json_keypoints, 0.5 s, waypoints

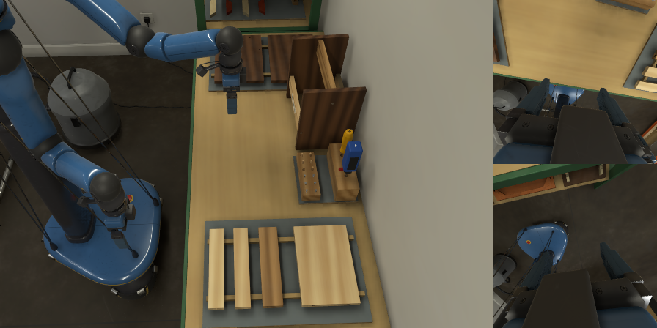R 288 -410 122, 0 0 -100, 0 -100 0, 94. L 611 -44 277, 0 0 -100, 0 -100 0, 94. Base. Camera 614 -1041 1278, 3 59 -80, 100 -4 0
{"right": {"points": [287.7, -410.2, 241.5, 287.9, -353.1, 121.6, 287.8, -467.1, 121.5]}, "left": {"points": [611.0, -44.3, 396.9, 611.1, -101.2, 276.9, 611.1, 12.8, 277.0]}, "base": [0.0, 0.0, 0.000]}

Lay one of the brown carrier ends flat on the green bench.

{"right": {"points": [327.6, -392.4, 204.8, 342.0, -322.9, 101.2, 340.1, -393.7, 79.9]}, "left": {"points": [605.6, 53.2, 353.9, 618.3, -26.4, 253.1, 607.1, 63.7, 225.3]}, "base": [-0.1, -0.1, 0.000]}
